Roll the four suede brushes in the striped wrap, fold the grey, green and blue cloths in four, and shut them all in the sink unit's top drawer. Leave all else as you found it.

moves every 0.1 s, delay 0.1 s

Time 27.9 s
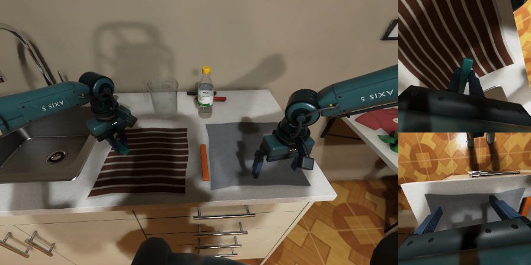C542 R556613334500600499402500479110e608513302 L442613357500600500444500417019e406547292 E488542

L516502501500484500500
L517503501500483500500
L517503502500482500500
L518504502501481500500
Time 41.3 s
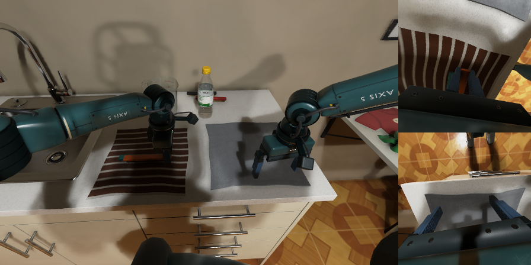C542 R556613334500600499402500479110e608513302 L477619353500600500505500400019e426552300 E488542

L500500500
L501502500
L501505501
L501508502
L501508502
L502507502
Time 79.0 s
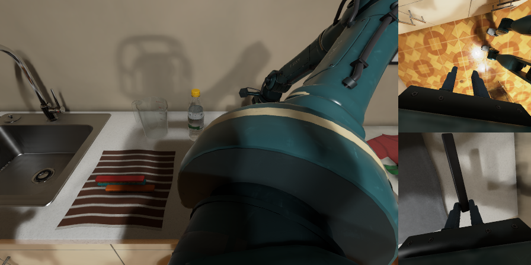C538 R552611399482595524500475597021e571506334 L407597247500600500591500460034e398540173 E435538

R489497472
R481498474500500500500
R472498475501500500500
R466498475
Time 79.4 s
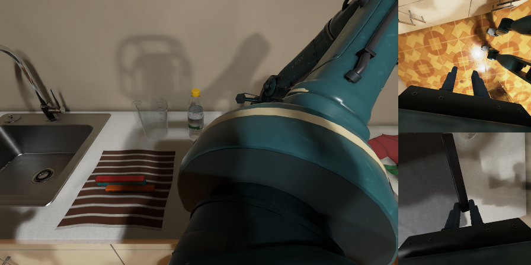C538 R543610387483595525500475597021e567498331 L407597247500600500591500460034e398540173 E435538

R460498475502500500500
R458499476
R460499478502499501500
R463499481
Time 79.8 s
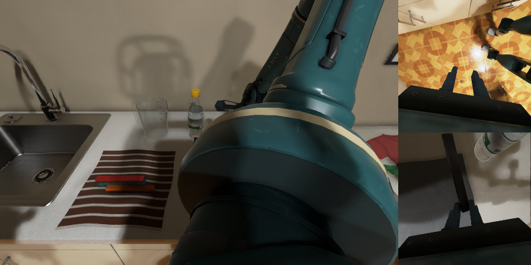C538 R526610376482594528500472596021e549489335 L407597247500600500591500460034e398540173 E435538

R469499484
R477500488501500500500
R488500494
hold
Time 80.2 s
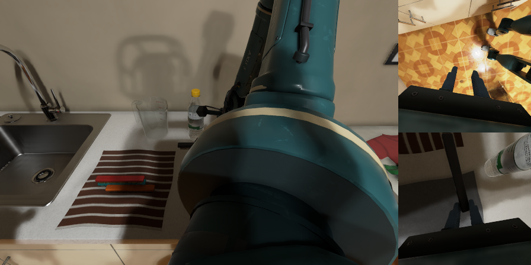C538 R518610372483594529500471596021e536486337 L407597247500600500591500460034e398540173 E435538

hold
R500500500
hold
R499500500
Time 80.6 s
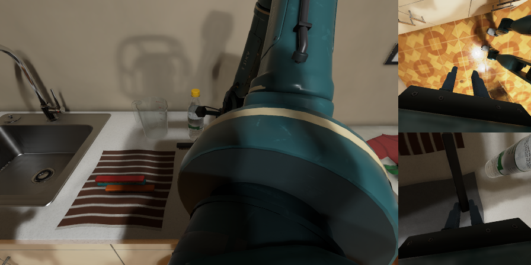C538 R517610372482594529500471596021e536486337 L407597247500600500591500460034e398540173 E435538

R499500501 B500500499
R499500501500499500500 B501501498
R498500501 B501501497
R497499501 B501501496
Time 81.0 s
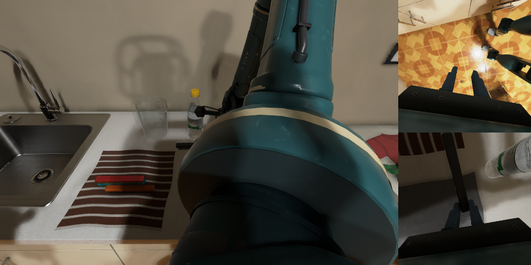C538 R517610372482594529499471596021e536486337 L407597247500600500591500460034e398540173 E435538

R497499501500499500500 B501502495
R497500502 B501502495
R496500502500499500500 B501502494
R495500502500498500500 B501502493
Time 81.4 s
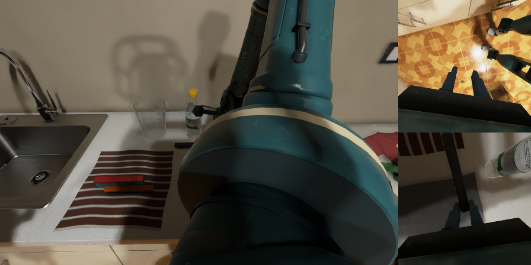C538 R515610373482594528497471596021e535486337 L407597247500600500591500460034e398540173 E435538

R495500502 B502503492
R495500501500498500500 B502503491
R493500502500498500500 B502503491
R493500503500498500500 B502503490
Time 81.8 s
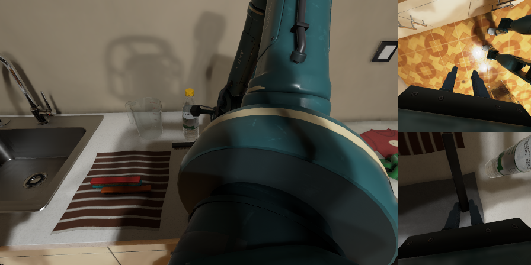C538 R513610374481594528495471595021e534486338 L407597247500600500591500460034e398540173 E435538

R493500503500498500500 B503504489
R492500502500498501500 B503504488
R491500502500498500500 B503504488
R491500503500497500500 B503505487
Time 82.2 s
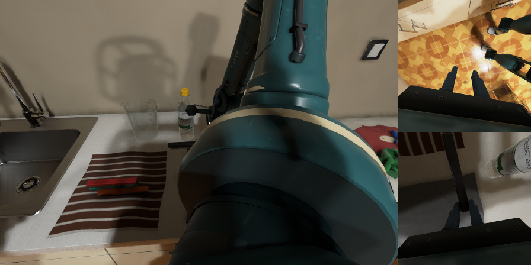C538 R509610375480594527491471595021e532487339 L407597247500600500591500460034e398540172 E435538

R490500503500497500500 B503505486
R490499503500497500500 B503505485
R490499503500497500500 B504505485
R489500503500497501500 B504505484
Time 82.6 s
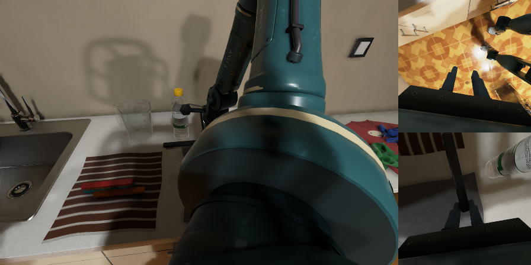C538 R505610376479594526487471595021e531487340 L407597247500600500591500460034e398540173 E435538

R488500503500496500500 B504506484
R489500503500496500500 B504506483
R488500502500497500500 B504506482
R487500503500496500500 B504506481
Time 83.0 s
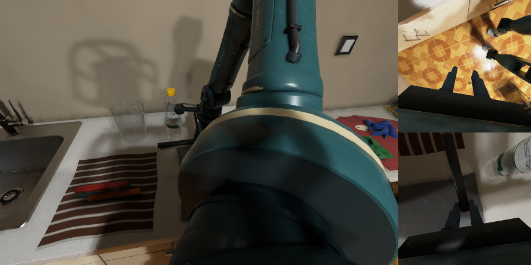C538 R499610378478594525482471594021e529488341 L407597247500600500591500460034e398540173 E435538

R487500503500496500500 B504506481
R486500502500496501500 B504507481
R485500502500496501500 B505507480
R485500502500496500500 B505507480
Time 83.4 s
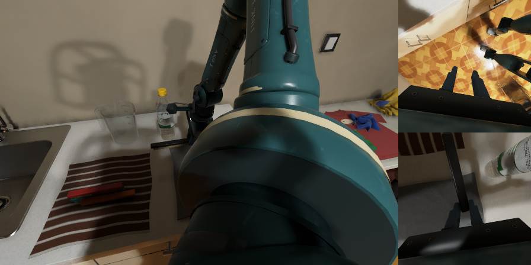C538 R492610379475594523476471592021e526489342 L407597247500600500591500460034e399540172 E435538

R485500502500496500500 B505507479
R485499502500496500500 B505507479
R485500501500496500500 B505507478
R484500501500495500500 B505508478
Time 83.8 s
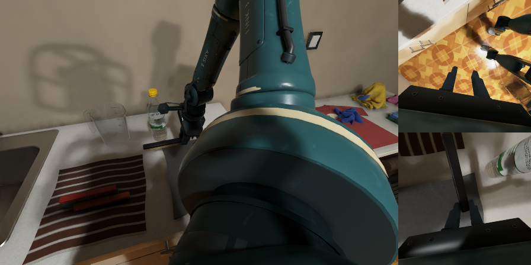C538 R487610379474594522470471591021e523490343 L407597247500600500591500460034e398540173 E435538

R484500501500495500500 B505508477
R484499500500495500500 B505508477
R484499501500495500500 B505508477
R483500500500496500500 B506508477
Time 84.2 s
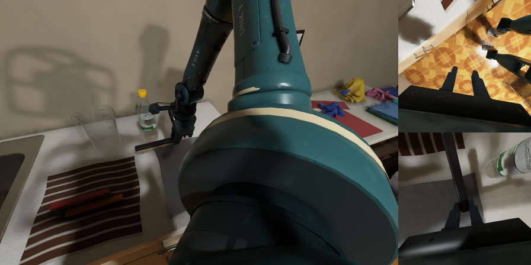C538 R479610380473594519463471588021e520491345 L407597247500600500591500460034e399540172 E435538

R483500500500496501500 B506508476
R483500500500495501500 B506508476
R483500499500495500500 B505508476
R483500499500495500500 B505508476
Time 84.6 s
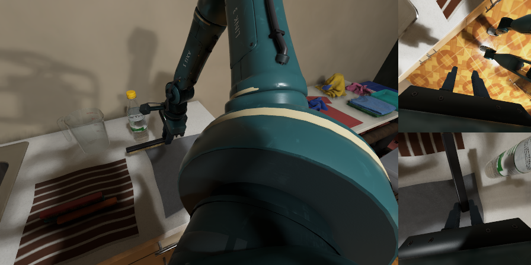C538 R472610379472594518457471586021e517493345 L407597247500600500591500460034e398540173 E435538

R482500498500495500500 B506508475
R482500498500495500500 B506508475
R482500498500495500500 B506509475
R483499497500495500500 B506509475
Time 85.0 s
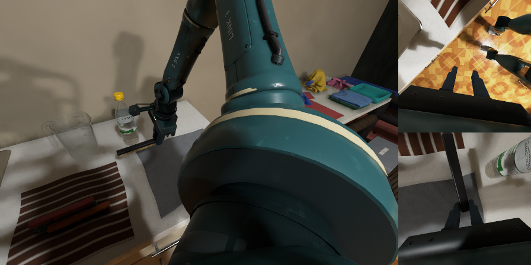C538 R463610379470594515450471582021e513495347 L407597247500600500591500460034e399540172 E435538

R483499497500495500500 B506508476
R483500497500495500500 B506508476
R483500497500495501500 B505508475
R483500496500495501500 B505508475
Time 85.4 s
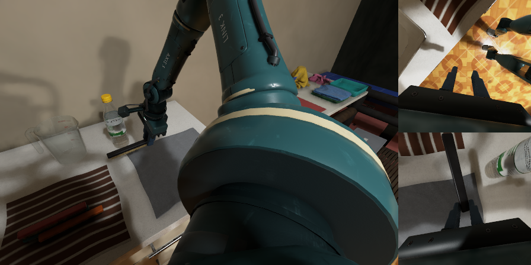C538 R456610377469594513444471578021e511496347 L407597247500600500591500460034e398540173 E435538

R484500495500495500500 B506508476
R483500495500495500500 B506509476
R483500496500495500500 B506509475
R484499495500495500500 B506508475
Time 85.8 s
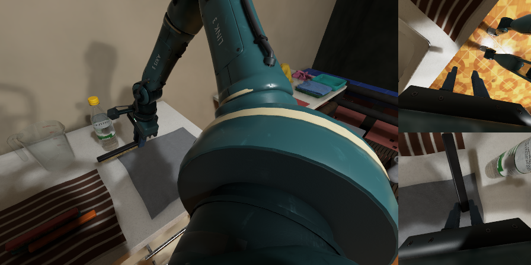C538 R449610375468594511439471573021e507498348 L407597247500600500591500460034e398540173 E435538

R484500494500495500500 B506508476
R484500495500495500500 B505508477
R484500494500495500500 B505508477
R485499494500496501500 B505508476
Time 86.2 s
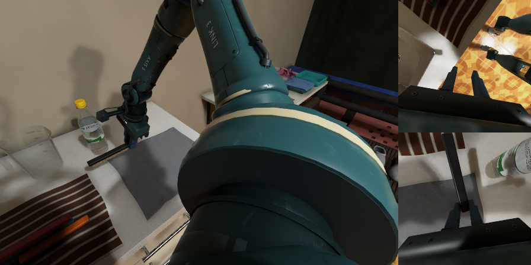C538 R442610373468594508433471568021e504500348 L407597247500600500591500460034e398540173 E435538

R485500494500496501500 B505508477
R485500493500495500500 B505508478
R486500493500495500500 B506507478
R486499493500496500500 B506507478
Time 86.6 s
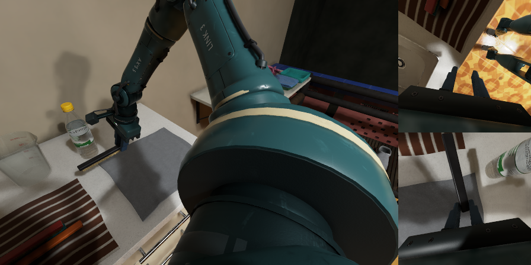C538 R435610370467594506429470563021e500502348 L407597247500600500591500460034e398540173 E435538

R487500494500496500500 B505507478
R487500494500496500500 B504507478
R487500493500496500500 B504507479
R487500493500496500500 B505507480
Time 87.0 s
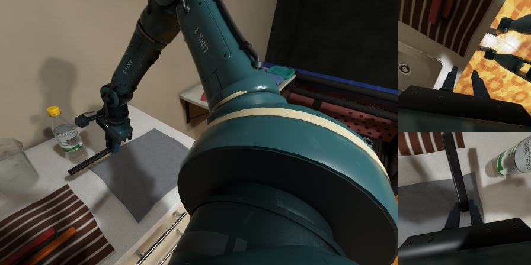C538 R429610367467594504424471558021e496503348 L407597247500600500591500460034e398540172 E435538

R487500493500496500500 B505507481
R489500493500496500500 B505507481
R490499493500496501500 B504506482
R489500493500496501500 B504506482
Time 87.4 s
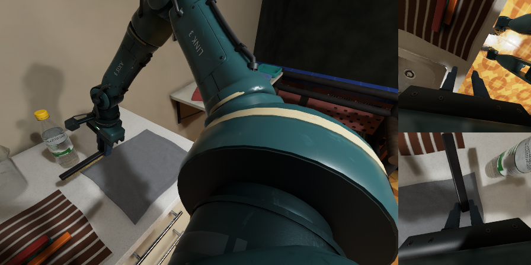C538 R424610363466594502421470554021e494505348 L407597247500600500591500460034e398540172 E435538

R490501493500497500500 B504506483
R490500493500497500500 B504506483
R490499493500497500500 B504505484
R491500494499497500500 B503505485
